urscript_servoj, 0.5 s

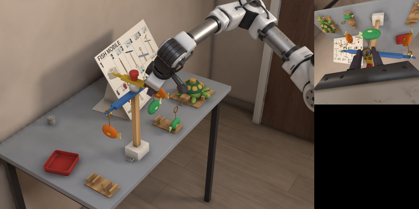R joints 34 114 -87 109 -96 99 -102, 754 101 316, 42 -36 -84, 17 93 -32, 29. Torso joints 668. Base. Camera 284 1144 1040, 33 -75 -57, -92 -40 0
servoj([0.6008, 1.9938, -1.5139, 1.8947, -1.6824, 1.7288, -1.7787])
rq_move(188)
set_torso([0.668])
set_base([0.000, 0.000, 0.0000])

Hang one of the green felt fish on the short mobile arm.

servoj([0.5974, 1.9861, -1.5277, 1.8933, -1.6952, 1.7197, -1.7769])
rq_move(158)
